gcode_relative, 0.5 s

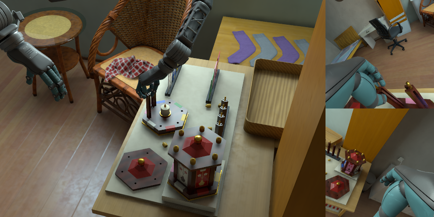R 501 -345 487, 1 -1 -100, 87 50 0, 96, tips 15 -12 123, 21 106 124, 4 106 125, -13 107 122. L 376 63 168, 0 -8 -100, 33 94 -7, 16, tips 14 -31 124, 25 -62 125, 6 -63 125, -10 -42 57. Base. Camera 1364 -538 1165, -60 41 -68, 57 82 -1

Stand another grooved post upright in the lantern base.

T2 G91 G1 X11.5 Y10.9 Z50.2 A0.0 B-0.1 C3.3 S17.1
T2 M100 (index) -0.9 -0.8 0.0
T2 M100 (ring) 0.1 1.6 6.0
